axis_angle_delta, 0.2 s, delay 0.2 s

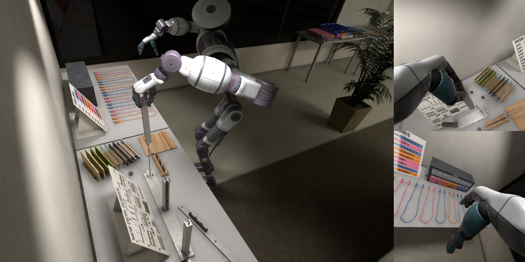R 562 -406 351, 0 0 -100, 100 0 0, 119, tips 21 -14 152, 30 130 154, 6 130 155. L 461 662 527, 5 -13 -99, -92 -39 1, 9, tips 21 -38 153, 23 -79 155, 9 -56 78. Base. Camera 309 1618 1150, -9 -77 -63, -100 5 8

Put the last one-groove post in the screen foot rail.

right position: 0.0 0.0 0.0; thumb: 0.0 0.0 0.0; index: 0.0 0.0 0.0; middle: 0.0 0.0 0.0
left position: -0.2 0.1 0.5; rotation: -0.74 -0.56 0.38 5.7; gripper: 0.0; thumb: 0.2 -1.8 -0.5; index: 0.3 1.9 -0.6; middle: 0.0 0.0 0.0
base: 0.0 0.0 0.0
